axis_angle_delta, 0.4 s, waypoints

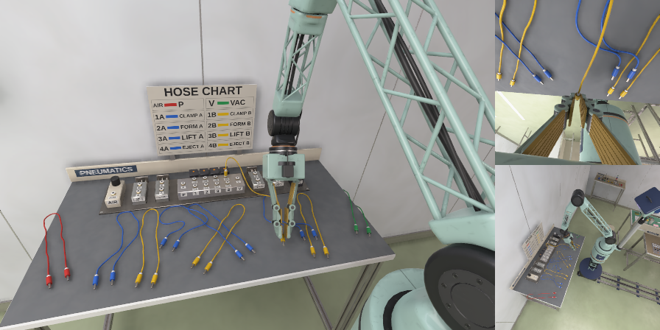R 151 -415 90, 10 56 -82, -99 14 -2, 12. Base. Camera 434 107 721, -23 -80 -56, -97 25 5

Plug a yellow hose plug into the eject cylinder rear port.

position: -1.5 -5.5 5.3; rotation: -0.99 0.05 0.10 20.5; gripper: 0.0
